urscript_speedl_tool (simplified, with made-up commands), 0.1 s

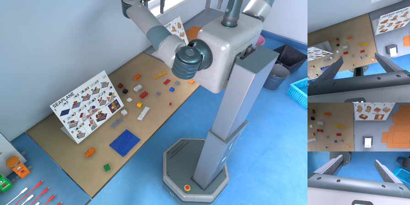R 399 619 1407, 0 100 0, 73 0 68, 128. L 5 629 1357, 0 100 0, 73 0 68, 128. Base. Camera 1168, 0 74 67, 100 0 0

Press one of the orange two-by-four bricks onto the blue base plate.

right: speedl(in_tool([-0.003, 0.003, 0.000, 0.00, 0.00, 0.00]), a=5)
right: rq_move(0)
left: speedl(in_tool([-0.002, 0.003, -0.001, 0.00, 0.00, 0.00]), a=5)
left: rq_move(0)
set_base([0.064, -0.177, -0.24])
